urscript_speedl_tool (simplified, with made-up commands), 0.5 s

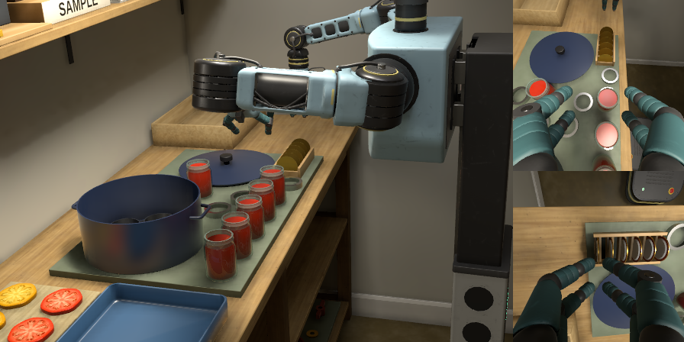R 91 613 2010, -2 100 -7, -31 -7 -95, 8, tips 19 -12 130, 19 13 130, -19 13 130, -19 -13 130. L -42 524 1642, 17 73 66, 97 -1 -24, 65, tips 19 40 131, 19 -41 131, -19 -41 131, -19 41 131. Base. Camera 777, -2 37 93, 100 6 0

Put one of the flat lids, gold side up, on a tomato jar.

right: speedl(in_tool([0.001, 0.000, -0.001, 0.00, 0.00, 0.00]), a=5)
right: rq_move(225)
right: set_thumb([0.000, 0.000, 0.002])
right: set_index([0.000, -0.002, 0.001])
right: set_middle([0.000, -0.002, 0.001])
right: set_ring([0.000, 0.002, 0.001])
left: speedl(in_tool([0.003, 0.002, 0.004, -0.01, 0.01, 0.02]), a=5)
left: rq_move(107)
left: set_thumb([0.000, 0.000, 0.000])
left: set_index([0.000, 0.000, 0.000])
left: set_middle([0.000, 0.000, 0.000])
left: set_ring([0.000, 0.000, 0.000])
set_base([0.000, 0.000, 0.000])
